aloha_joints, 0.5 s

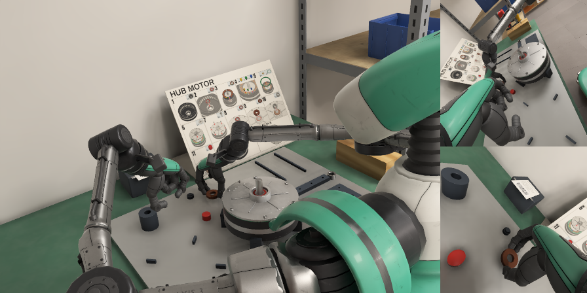R joints 85 10 -82 58 57 -56 34, 671 27 35, -1 1 -100, 95 33 -1, 34, tips 15 20 124, 24 69 125, 7 69 125, -10 40 59, -21 40 54. L joints 83 67 -60 100 111 -79 -39, 485 237 191, -1 0 -100, -31 95 0, 16, tips 17 -25 106, 17 -69 108, 6 -44 74, -10 -40 66, -21 -39 60. Torso joints 240. Base. Camera -269 554 742, 76 -46 -46, -56 -83 -9
[1.454, 1.164, -1.047, 1.746, 1.941, -1.380, -0.683, 0.17, 0.017, -0.025, 0.106, 0.017, -0.069, 0.108, 0.006, -0.044, 0.074, -0.010, -0.040, 0.066, -0.021, -0.039, 0.060, 1.483, 0.174, -1.434, 1.005, 1.001, -0.979, 0.598, 0.36, 0.015, 0.020, 0.124, 0.024, 0.069, 0.125, 0.007, 0.069, 0.125, -0.010, 0.040, 0.059, -0.021, 0.040, 0.054, 0.240, 0.000, 0.000, 0.000]

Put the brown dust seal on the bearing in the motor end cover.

[1.458, 1.164, -1.045, 1.747, 1.941, -1.383, -0.681, 0.16, 0.017, -0.025, 0.106, 0.017, -0.069, 0.108, 0.006, -0.044, 0.074, -0.010, -0.040, 0.066, -0.021, -0.039, 0.060, 1.613, 0.358, -1.389, 1.423, 1.035, -1.226, 0.763, 0.20, 0.016, 0.029, 0.123, 0.023, 0.065, 0.125, 0.006, 0.067, 0.124, -0.011, 0.043, 0.057, -0.021, 0.041, 0.052, 0.238, 0.000, 0.000, 0.000]
